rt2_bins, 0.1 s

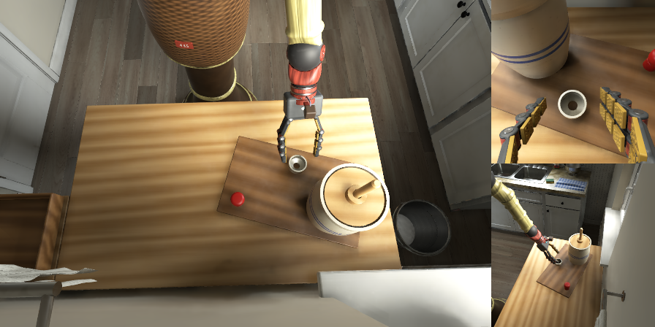R 517 419 100, 56 15 -81, 26 -97 0, 84. Camera 815 314 828, -31 -6 -95, -16 99 -1

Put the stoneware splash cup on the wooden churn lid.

0 129 129 125 127 127 128 92
